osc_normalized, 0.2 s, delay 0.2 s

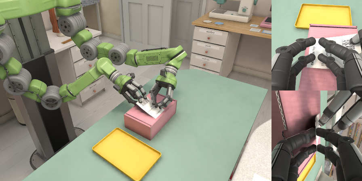R 591 126 919, 91 0 -42, 42 0 91, 0, tips 18 -7 146, 18 5 146, -18 5 146, -18 -6 146. L 672 136 921, 9 -78 -62, -100 -8 -5, 4, tips 18 10 146, 18 -10 146, -18 -10 146, -18 10 147. Base. Camera 1064 -513 1517, -51 65 -57, 80 60 -3

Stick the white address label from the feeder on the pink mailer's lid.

[-0.002, 0.000, 0.001, 0.000, 0.000, 0.000, 1.00, 0.000, 0.000, 0.000, 0.000, 0.000, 0.000, 0.000, 0.000, 0.000, 0.000, 0.000, 0.000, -0.004, 0.001, -0.029, 0.000, 0.000, 0.000, 0.94, 0.000, 0.000, 0.000, 0.000, 0.000, 0.000, 0.000, 0.000, 0.000, 0.000, 0.000, 0.000, 0.000, 0.000, 0.000]
